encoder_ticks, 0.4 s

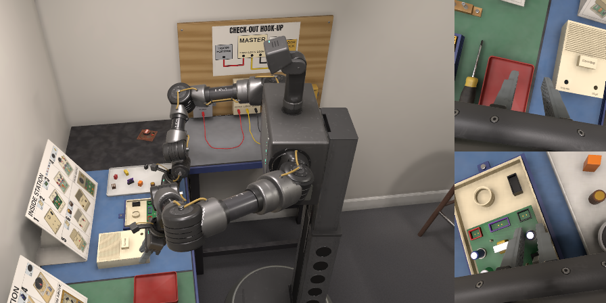R joints 82 11 -114 100 -66 -43 0, 550 -94 39, 52 -1 -85, -2 -100 0, 19. L joints 103 39 -119 119 -64 -30 -6, 546 283 154, 47 6 -88, 13 -99 0, 36. Torso joints 830. Base. Camera 276 1252 1382, -1 -78 -63, -100 1 0
2985,2171,747,3190,1300,1556,2045,19,3215,2493,691,3408,1322,1712,1980,36,830,0,0,2048

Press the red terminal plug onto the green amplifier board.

3049,2212,770,3215,1278,1614,2045,19,3215,2489,691,3405,1321,1714,1981,36,830,0,0,2048
